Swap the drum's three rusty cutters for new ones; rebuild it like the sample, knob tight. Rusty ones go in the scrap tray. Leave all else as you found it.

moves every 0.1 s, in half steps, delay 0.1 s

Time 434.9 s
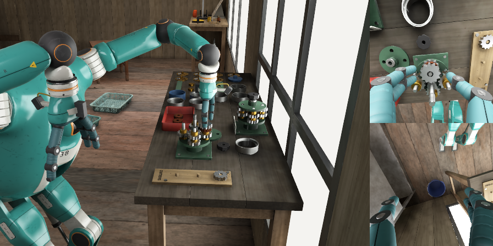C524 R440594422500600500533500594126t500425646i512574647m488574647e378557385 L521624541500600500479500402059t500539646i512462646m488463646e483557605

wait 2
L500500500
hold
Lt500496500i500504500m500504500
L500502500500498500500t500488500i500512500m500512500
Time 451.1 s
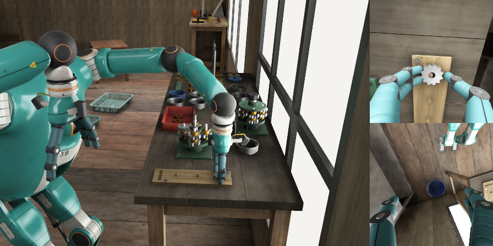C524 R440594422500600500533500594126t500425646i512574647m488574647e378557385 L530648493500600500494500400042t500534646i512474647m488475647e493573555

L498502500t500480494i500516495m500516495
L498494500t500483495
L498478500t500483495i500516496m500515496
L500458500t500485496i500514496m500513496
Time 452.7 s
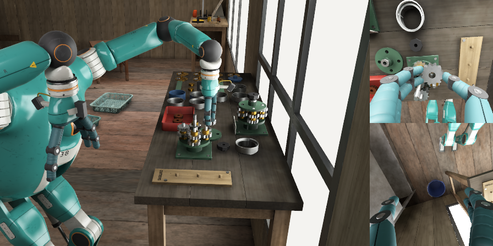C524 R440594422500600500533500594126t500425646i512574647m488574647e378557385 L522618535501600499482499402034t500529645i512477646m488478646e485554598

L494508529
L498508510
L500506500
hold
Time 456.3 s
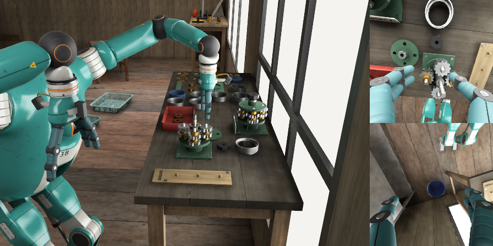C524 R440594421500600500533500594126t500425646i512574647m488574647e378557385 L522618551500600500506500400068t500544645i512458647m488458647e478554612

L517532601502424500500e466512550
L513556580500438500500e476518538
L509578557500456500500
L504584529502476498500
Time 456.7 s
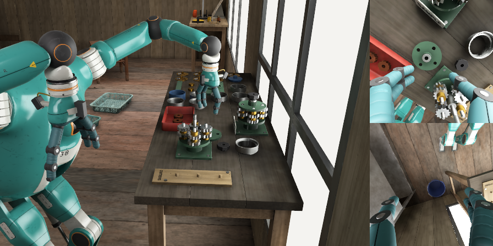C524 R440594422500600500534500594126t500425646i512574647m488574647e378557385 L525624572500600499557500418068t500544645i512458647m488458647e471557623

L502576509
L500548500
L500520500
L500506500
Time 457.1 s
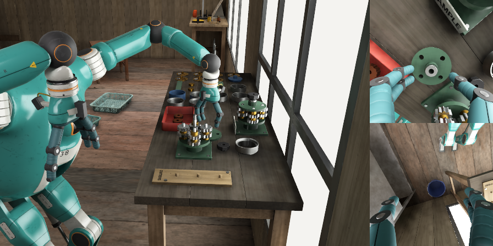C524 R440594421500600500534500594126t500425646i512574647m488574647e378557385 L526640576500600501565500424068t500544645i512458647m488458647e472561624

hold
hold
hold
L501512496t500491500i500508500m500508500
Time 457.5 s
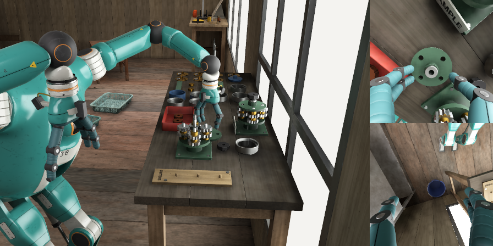C524 R440594421500600500533500594126t500425646i512574647m488574647e378557385 L526641576500600500565500424068t500544645i512458647m488458647e472561624

L502524492498500502500t500488500i500512500m500512500
L501534496t500488500i500512500m500512500
L500534498t500488500i500512500m500512500
L500526500t500488500i500512500m500512500
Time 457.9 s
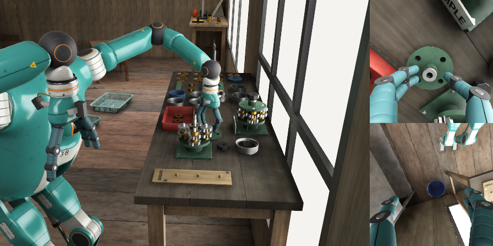C524 R440594421500600500533500594126t500425646i512574647m488574647e378557385 L526646575500600500565500424046t500532645i512469647m488469647e474563623

L500516500t500488500i500512500m500512500
Lt500496499i500503499m500503499
Lt500491496i500507497m500508497
Lt500481491i500514494m500515494
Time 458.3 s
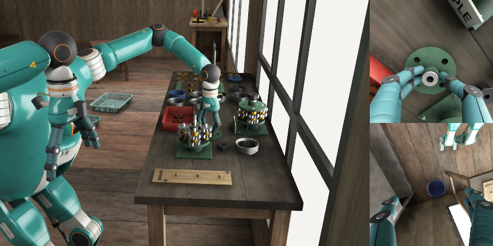C524 R440594422500600500533500594126t500425646i512574647m488574647e378557385 L526649575500600499565500424029t500523645i512477647m488477647e475564622

Lt500476489i500518493m500519493
Lt500483493i500513496m500514495
Lt500486495i500511497m500513496
L500498500
L500490500
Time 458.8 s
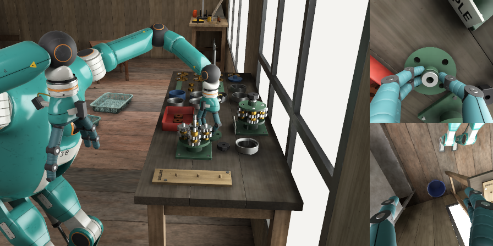C524 R440594422500600500533500594126t500425646i512574647m488574647e378557385 L526649575500600500565500424026t500521644i512479646m488478646e475564622

L500480500
L500458500e491482502
L500434500
L500416498t500483493i500513496m500514495
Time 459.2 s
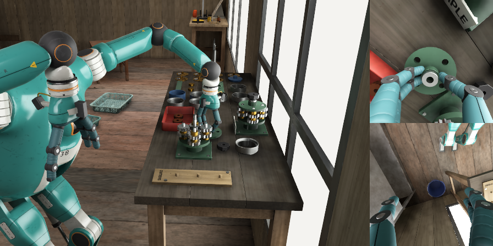C524 R440594422500600500533500594126t500425646i512574647m488574647e378557385 L526645575500600500565500424026t500522644i512479646m488478646e474562623

L498408498500496500500t500480492i500515495m500516495
L493406484500478500500t500478490i500516494m500518493
L486406467500456500500
L478414447502428500500t500476490i500518494m500521493e504466478
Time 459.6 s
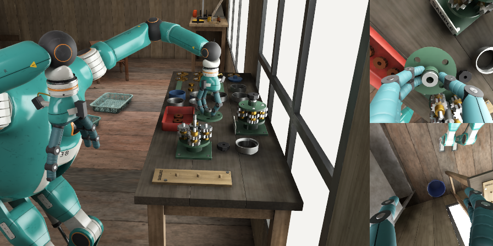C524 R440594422500600500533500594126t500425646i512574647m488574647e378557385 L526626574500600499570499429025t500521644i512479646m488478646e471558624

L470426433502406502500e510464469
L466444426500396502500e512470468
L466466426500394500500e513474466
L466484426500396500500e516476462
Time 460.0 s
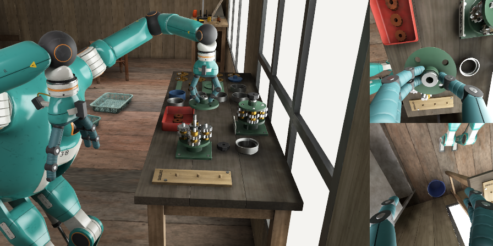C524 R440594421500600500534500594126t500425646i512574647m488574647e378557385 L519609560500600500599500486025t500520644i512479646m488478646e472551619

L467496428500400500500e516478460
L473504442498416500500e513482466
L480510457498438502500e509488475
L490508478498466502500
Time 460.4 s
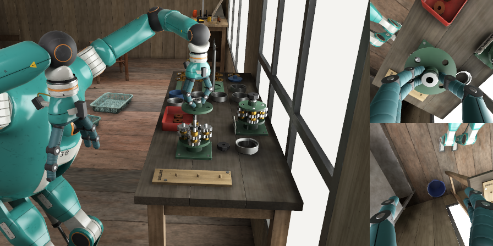C524 R440594421500600500533500594126t500425646i512574647m488574647e378557385 L512608545500600500584500554025t500520644i512479646m488478646e475546611

L497508493
hold
L500502502
hold
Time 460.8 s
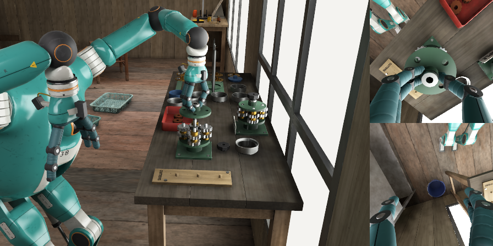C524 R440594422500600500533500594126t500425646i512574647m488574647e378557385 L511610542500600499575501566025t500520644i512479646m488478646e476546609

hold
L500502502500496500500
L499506504498492500500
L500512502
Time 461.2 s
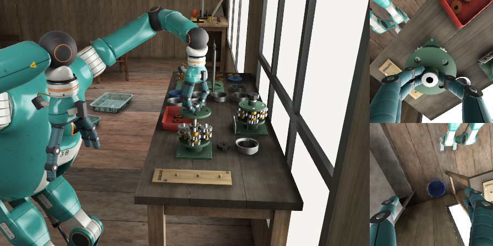C524 R440594421500600500533500594126t500425646i512574647m488574647e378557385 L511610543500600499574501567025t500520644i512479646m488478646e476546609

L500514500
hold
hold
hold
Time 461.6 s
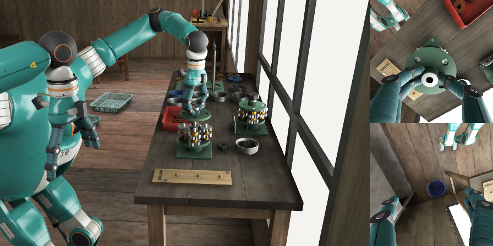C524 R440594422500600500534500594126t500425646i512574647m488574647e378557385 L511613543500600498573501569025t500520644i512479646m488478646e476547610

L500510500
L500522500
L500530500
L498530500
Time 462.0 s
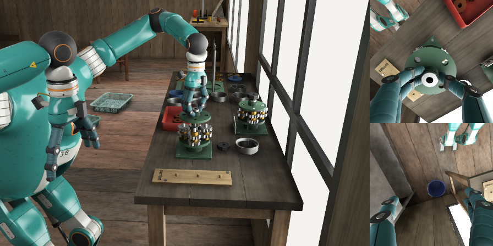C524 R440594422500600500534500594126t500425646i512574647m488574647e378557385 L511616543500600498573501569025t500520644i512479646m488478646e477548610

L500526500
L500522500
L500516500
L500510500
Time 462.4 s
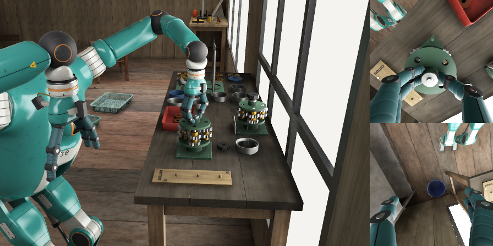C524 R440594422500600500533500594126t500425646i512574647m488574647e378557385 L511622543500600498573501569025t500520644i512479646m488478646e478550610

L500504500
hold
hold
L500500500t500483493i500514495m500517494
Lt500494498i500505498m500506498
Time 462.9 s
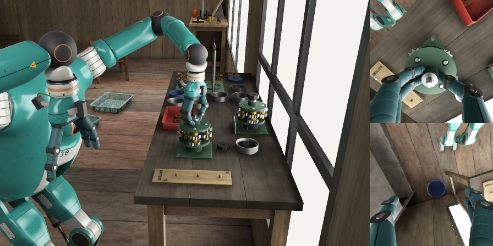C524 R440594422500600500533500594126t500425646i512574647m488574647e378557385 L511623543500600498573501569025t500520644i512479646m488478646e478550609

L500498500t500501500i500499500m500499500
Lt500502500i500498500m500498500
L500498500500498500500t500502500i500497500m500497500
L500496500t500503500i500496500m500496500
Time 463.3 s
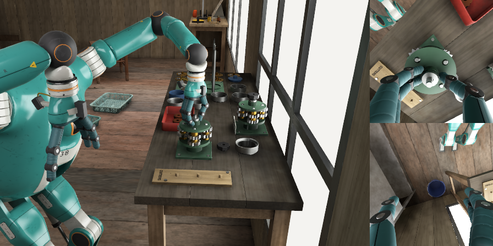C524 R440594422500600500533500594126t500425646i512574647m488574647e378557385 L511623543500600498572501569030t500523645i512477646m488475647e478550609

L500486500502500500500t500513500i500488500m500489500
L500474500504500499500t500521500i500481500m500481500
L508466500502496498500t500522500i500479500m500480500
L518466502500490500500
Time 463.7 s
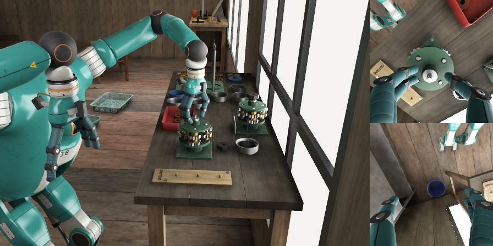C524 R440594422500600500533500594126t500425646i512574647m488574647e378557385 L511619543500600500572500570059t500539645i512463646m488462647e478549609

L534472503500482500500t500507500i500492500
L553482502500474500500e509492475
L573496502500466500500e518496463
L585510504500460500500
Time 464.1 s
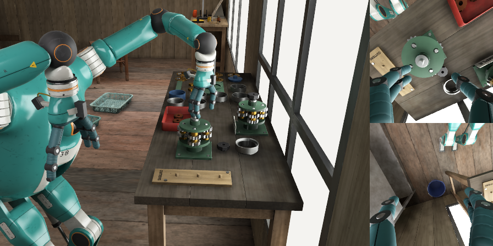C524 R440594422500600500533500594126t500425646i512574647m488574647e378557385 L521614543500600500560500580080t500549645i512452647m488452647e479547606

L578530505500462500500
L562550504500470500500
L540574502500480498500
L524592503500488498500
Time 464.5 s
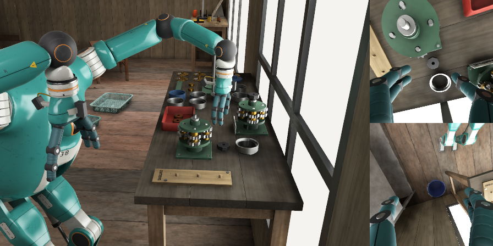C524 R440594422500600500533500594126t500425646i512574647m488574647e378557385 L536622544499600500537500593080t500549645i512452647m488452647e484551598

L510594502500494498500
L504584501
L500554500
L498524500
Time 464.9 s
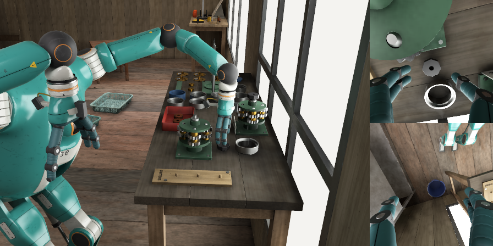C524 R440594422500600500533500594126t500425646i512574647m488574647e378557385 L538641544500600500533500594080t500549645i512452647m488452647e488560595

hold
hold
hold
L500510500t500490500i500509500m500508500
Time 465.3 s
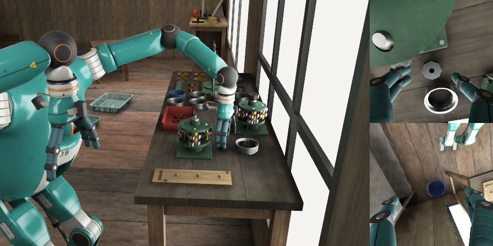C524 R440594422500600500533500594126t500425646i512574647m488574647e378557385 L538643544500600500533500594080t500549645i512452647m488452647e489561595

L498522502t500487500i500512500m500512500
L496528501i500512500m500512500
L498526500t500489500i500512500m500512500e504504493
L500522500t500489500i500512500m500512500
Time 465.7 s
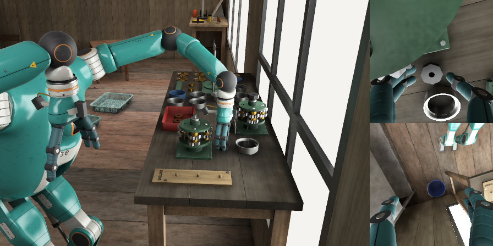C524 R440594422500600500533500594126t500425646i512574647m488574647e378557385 L538648544500600500533500594057t500537645i512463647m488463647e489562595

L500514500t500489500i500512500m500512500
Lt500498500i500502500m500502500
Lt500493498i500505498m500505498
Lt500485495i500511497m500511497
Lt500481494i500514496m500514496
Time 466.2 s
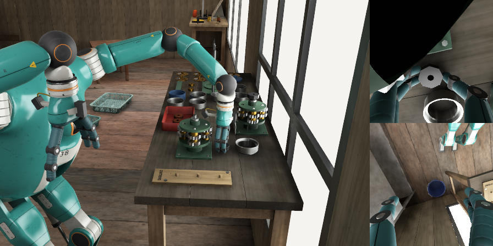C524 R440594422500600500533500594126t500425646i512574647m488574647e378557385 L538650544500600500533500594040t500529645i512472647m488471647e489563594

hold
Lt500481494i500515496m500515496
L500498500
L500488500
L502470500
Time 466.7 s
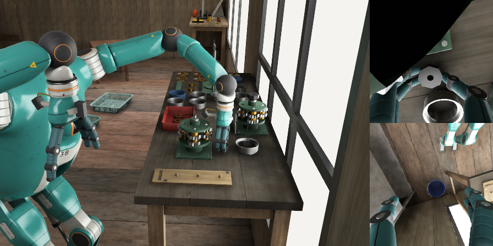C524 R440594422500600500533500594126t500425646i512574647m488574647e378557385 L538650544500600500533500594037t500527645i512473646m488473646e489563594

L502434500
L500402500
L492384498
L482378498500498502500
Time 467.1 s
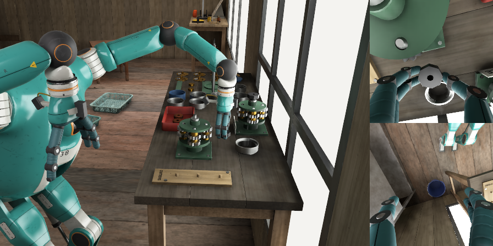C524 R440594422500600500533500594126t500425646i512574647m488574647e378557385 L538633544501600500534500594037t500527645i512473646m488473646e487558596

L466392495500494502500
L448414494500490500500e471456521
L428442492500488500500e470464529
L416462494500488500500e471474533
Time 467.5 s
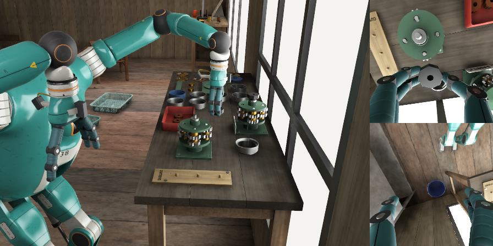C524 R440594421500600500533500594126t500425646i512574647m488574647e378557385 L528612543501600499528500596037t500527645i512472646m488473646e482548600

L424484493500488502500e476482528
L440498494500490502500e484490519
L460506496500494502500
L476510497500496502500
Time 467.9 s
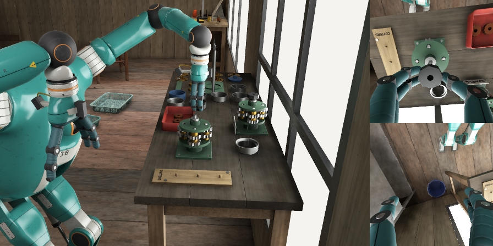C524 R440594422500600500533500594126t500425646i512574647m488574647e378557385 L513609542500600500521500598037t500527645i512472646m488473646e476543607

L490512498
L498510500
L500506500
hold
